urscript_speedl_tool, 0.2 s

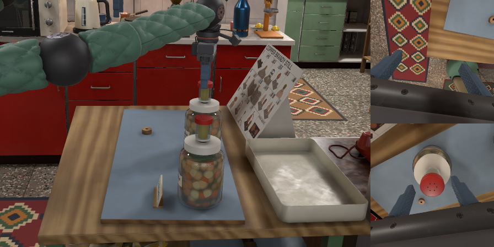R 76 415 1419, 0 100 0, -14 0 -99, 70. L -238 284 1847, 0 100 0, 0 0 -100, 110. Camera 661, 1 36 93, 100 -4 0

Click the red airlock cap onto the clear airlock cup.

speedl(in_tool([0.005, -0.004, -0.041, 0.00, 0.00, 0.00]), a=5) # right
rq_move(93) # right
speedl(in_tool([0.003, 0.000, 0.001, 0.00, 0.00, 0.00]), a=5) # left
rq_move(0) # left
